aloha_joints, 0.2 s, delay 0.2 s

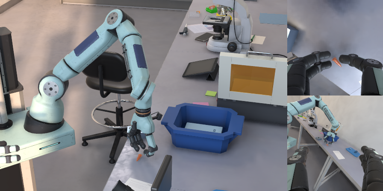R joints 16 22 -2 112 33 97 -96, 523 -126 1139, 7 99 -12, 94 -2 34, 152, tips 0 -92 177, 15 90 178, -15 90 178. L joints 56 27 51 110 151 -70 42, 507 406 923, -1 0 -100, 100 4 -1, 20, tips 0 22 159, 15 -21 160, -15 -21 160. Torso joints 478. Camera 1847 -428 1998, -75 47 -46, 53 85 -1
[0.979, 0.474, 0.891, 1.923, 2.630, -1.227, 0.725, 0.13, 0.000, 0.022, 0.159, 0.015, -0.021, 0.160, -0.015, -0.021, 0.160, 0.272, 0.377, -0.031, 1.962, 0.578, 1.689, -1.673, 1.00, 0.000, -0.092, 0.177, 0.015, 0.090, 0.178, -0.015, 0.090, 0.178, 0.478]

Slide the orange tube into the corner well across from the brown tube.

[0.961, 0.512, 0.885, 1.951, 2.567, -1.197, 0.781, 0.14, 0.000, 0.022, 0.158, 0.015, -0.020, 0.160, -0.015, -0.020, 0.160, 0.272, 0.376, -0.031, 1.962, 0.578, 1.689, -1.672, 1.00, 0.000, -0.092, 0.177, 0.015, 0.090, 0.178, -0.015, 0.090, 0.178, 0.478]
